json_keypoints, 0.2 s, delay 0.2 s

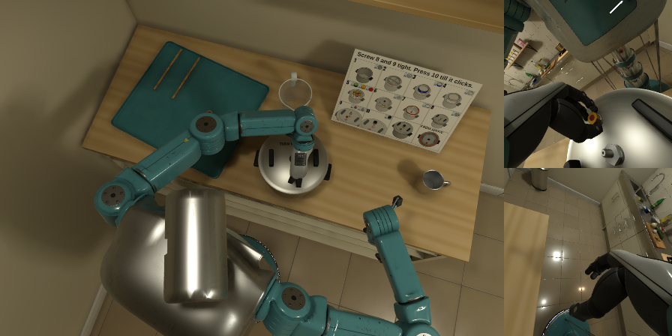R 330 -382 237, 14 27 -95, -41 -86 -30, 66, tips 15 7 124, 21 88 125, 4 88 125. L 410 -77 185, 0 0 -100, 88 47 0, 20, tips 19 -27 124, 29 -63 126, 5 -60 125. Base. Camera 60 -190 1395, 23 19 -95, 51 -86 -5
{"right": {"points": [313.5, -414.1, 351.8, 347.5, -344.8, 250.4, 312.1, -418.9, 224.4], "thumb": [14.8, 6.5, 123.9], "index": [21.3, 87.5, 125.3], "middle": [3.9, 87.8, 125.4]}, "left": {"points": [409.2, -76.8, 304.6, 427.0, -68.1, 184.6, 392.1, -86.6, 184.6], "thumb": [19.1, -27.1, 124.2], "index": [28.9, -63.2, 126.0], "middle": [5.5, -60.1, 124.6]}, "base": [0.0, 0.0, 0.000]}

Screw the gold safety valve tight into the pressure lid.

{"right": {"points": [313.5, -414.1, 351.8, 347.5, -344.9, 250.3, 312.2, -418.8, 224.4], "thumb": [14.2, 5.9, 123.9], "index": [21.3, 87.3, 125.3], "middle": [3.9, 87.6, 125.3]}, "left": {"points": [409.3, -77.1, 304.6, 432.9, -65.3, 184.6, 386.4, -90.0, 184.6], "thumb": [15.3, -23.0, 124.3], "index": [23.7, -70.6, 125.2], "middle": [6.5, -70.3, 125.6]}}
